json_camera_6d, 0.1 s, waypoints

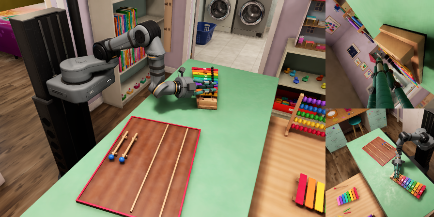R 248 -108 1160, 90 -6 43, -19 84 51, 20. Base. Camera 665, 2 -81 -58
{"arm": {"position": [0.248, -0.108, 1.160], "rotation": [0.392, 0.540, -0.745, -0.188, 0.840, 0.510], "gripper": 0.020}, "base": [0.000, 0.000, 0.000]}

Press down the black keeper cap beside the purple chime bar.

{"arm": {"position": [0.251, -0.127, 1.173], "rotation": [0.321, 0.556, -0.766, -0.202, 0.831, 0.518], "gripper": 0.020}, "base": [0.000, 0.000, 0.000]}
